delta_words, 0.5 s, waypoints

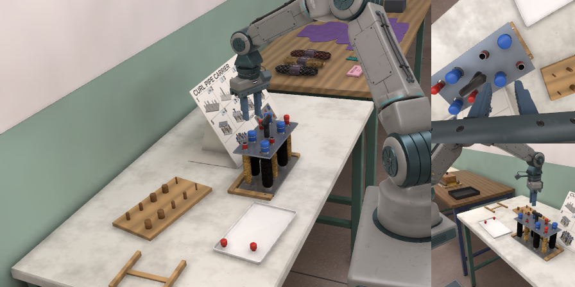R 40 668 1464, 0 100 1, -82 0 -57, 34. Base. Camera 906, -5 46 89, 99 10 0

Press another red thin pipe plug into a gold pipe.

R left 60 down 80 near 176 tipaway 0 B500500500
